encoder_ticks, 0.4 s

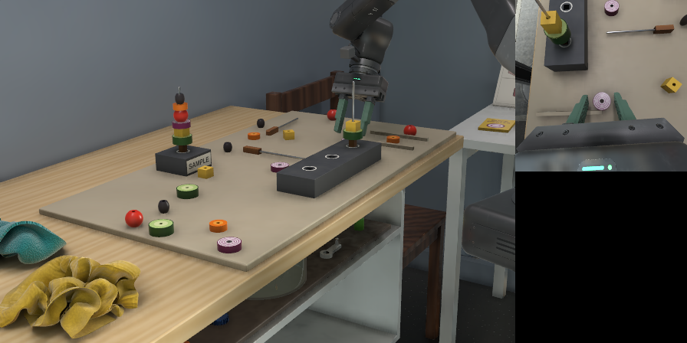R joints 8 53 69 27 74 51, 587 -32 47, -17 47 -87, 94 34 0, 47. Torso joints 477. Base. Camera -524 1080 461, 75 -58 -31, -62 -79 -3
2137,2656,2835,2358,2890,2626,47,477,0,0,2048

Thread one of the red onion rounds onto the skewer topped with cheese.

2137,2675,2837,2361,2872,2616,44,477,0,0,2048
